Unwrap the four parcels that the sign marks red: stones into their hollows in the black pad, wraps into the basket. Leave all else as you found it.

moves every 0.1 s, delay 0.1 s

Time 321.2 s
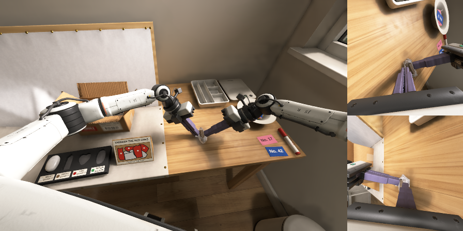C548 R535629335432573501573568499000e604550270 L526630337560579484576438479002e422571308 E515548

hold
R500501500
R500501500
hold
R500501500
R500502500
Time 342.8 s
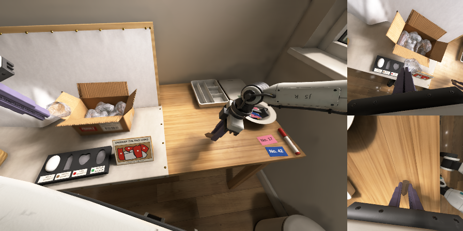C548 R543628330476597504474498404021e598526274 L401571311512597523576476560002e362531234 E515548

R499508497497507502500 L424498490499488509500e505496475
R500508499499503501500 L424498488499488509500e505497479
R500507500 L424499486499489509500e505497481
L425499485499490509500e505495483
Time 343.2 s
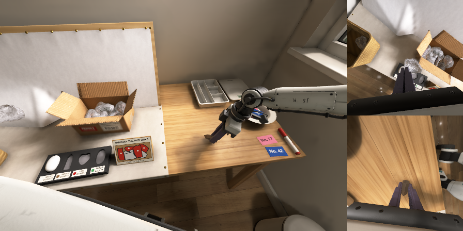C548 R543632330473596503463493407021e599528274 L368570306496597522567486573002e364530221 E515548

R500501500500500500516 L426499484499491508500e504495488
R500500500 L426500482499491507500e503497491
L426500480500491507500e502499494
L427500478500492508500e501497498
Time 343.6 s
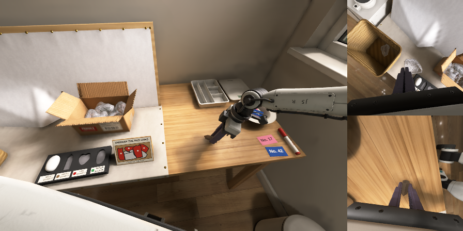C548 R543632330473596503463493407021e599529274 L336570298483597520557493582002e366528216 E515548

L428500478499492508500e500496502
L436500480499492507500e498497507
L448500484499494506500
L469500491499497504500
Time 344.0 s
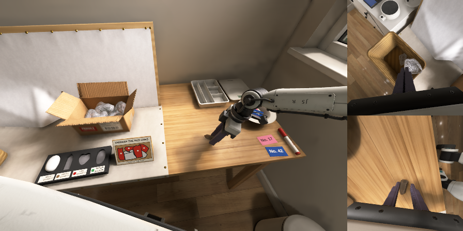C548 R543632330473596503463493407037e599529274 L308570289473595516547498588002e366527217 E515548

hold
L497500500
L499500500500500501500
hold
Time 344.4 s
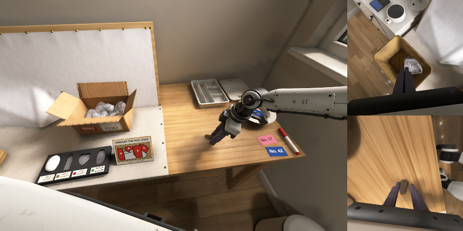C548 R543632330473596503463493407037e599529274 L303570287470594515546500589002e366527218 E515548

hold
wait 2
R500496501 L496510499
R501490502 L492521498
R502481502 L489529497
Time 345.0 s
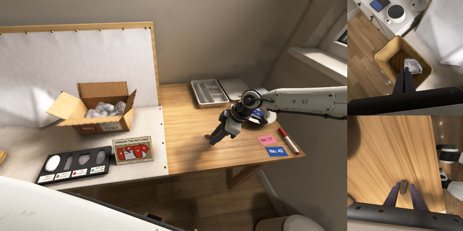C548 R543632330473596503463493407037e599528274 L302571287470594515546500589002e366527218 E515548

R503475500501498500500 L488533496
R504478499505492501500 L488534496e500512498
R505484499510485503500 L488533496e500513499
R506488499513481504500 L488533496e499510502
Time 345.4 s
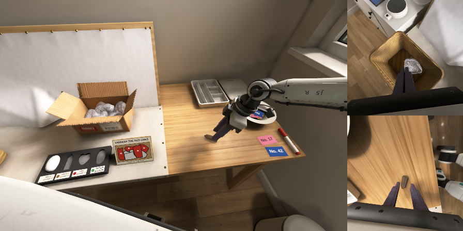C548 R544623330472596505469496405037e602524272 L297586285470594515546500589002e365531218 E515548

R507490499514479504500 L488533496e499510503
R507491498514479504500 L489529496e499510503
R508492497514479504500 L491523497500500500532
R508492498514479504500 L495513498
